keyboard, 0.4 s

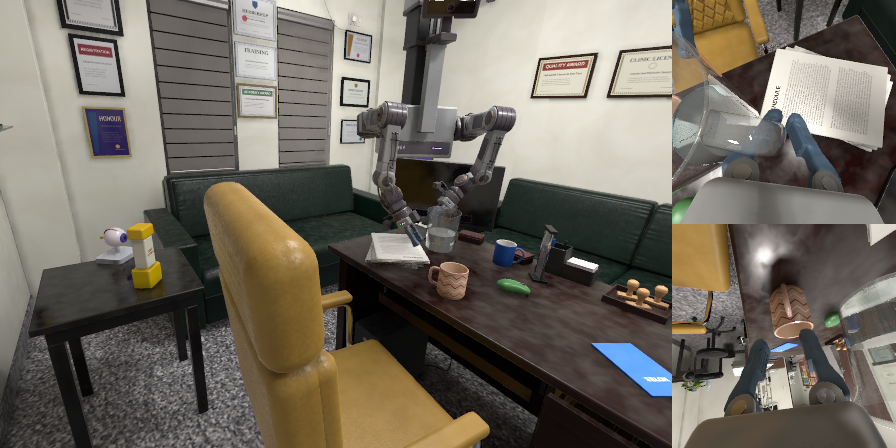R 301 405 1061, 53 80 -29, 48 -1 88, 34. L 400 372 1246, -66 74 -14, 1 20 98, 5. Base. Camera 578, 1 32 95, 100 -4 0

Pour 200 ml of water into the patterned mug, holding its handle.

R> d6 f10 s1 k1 q5 l2 L> f1 x5
